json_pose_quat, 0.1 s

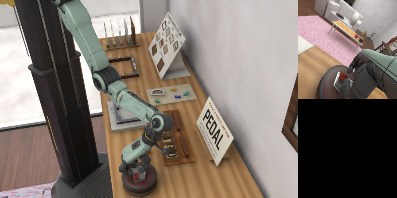R 594 -170 922, 2 0 -100, -63 -77 -1, 9, tips 22 36 129, 24 76 131, 8 52 86, -13 50 76. Base. Camera 1246 -785 1979, -54 59 -60, 76 65 -4
{"arm": {"position": [0.594, -0.170, 0.922], "rotation": [0.002, -0.942, 0.336, -0.010], "gripper": 0.009, "thumb": [0.022, 0.036, 0.129], "index": [0.024, 0.076, 0.131], "middle": [0.008, 0.052, 0.086], "ring": [-0.013, 0.050, 0.076]}, "base": [0.000, 0.000, 0.000]}

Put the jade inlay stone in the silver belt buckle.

{"arm": {"position": [0.586, -0.150, 0.939], "rotation": [0.001, -0.949, 0.312, -0.040], "thumb": [0.022, 0.037, 0.128], "index": [0.024, 0.076, 0.130], "middle": [0.008, 0.053, 0.089], "ring": [-0.013, 0.048, 0.079]}}
